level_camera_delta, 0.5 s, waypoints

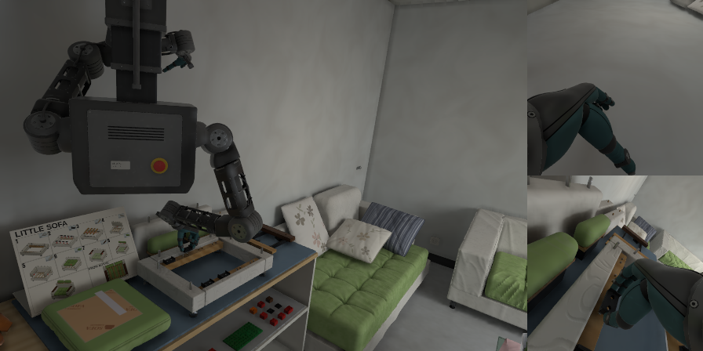R -279 721 1405, 0 100 -1, 62 1 78, 40, tips 15 21 124, 24 76 125, 6 76 125, -10 43 56. L -403 -47 1590, -69 54 48, -39 27 -88, 96, tips 15 12 123, 21 -106 124, 4 -106 125, -13 -107 122. Base. Camera 864, 2 25 97, 100 -9 0

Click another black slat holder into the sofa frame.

R495530498501501500485t503530491i498484497m499487496r500499501 L500500500
